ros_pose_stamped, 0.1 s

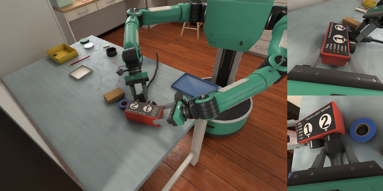R 770 -255 835, 42 41 -81, 17 -91 -38, 54. L 830 -121 844, 17 -87 -47, -98 -19 0, 75. Camera 1248 131 1429, -58 -44 -69, -52 85 -11
right_pose: {position: {x: 0.7699, y: -0.2553, z: 0.8352}, orientation: {x: -0.949, y: -0.038, z: -0.231, w: 0.209}}
right_gripper: {position: 0.0540}
left_pose: {position: {x: 0.8297, y: -0.1215, z: 0.8445}, orientation: {x: 0.660, y: -0.548, z: 0.397, w: 0.327}}
left_gripper: {position: 0.0749}

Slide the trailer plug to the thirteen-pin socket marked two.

right_pose: {position: {x: 0.7706, y: -0.2555, z: 0.8354}, orientation: {x: -0.945, y: -0.034, z: -0.232, w: 0.226}}
right_gripper: {position: 0.0443}
left_pose: {position: {x: 0.8300, y: -0.1218, z: 0.8440}, orientation: {x: 0.661, y: -0.547, z: 0.396, w: 0.328}}
left_gripper: {position: 0.0647}
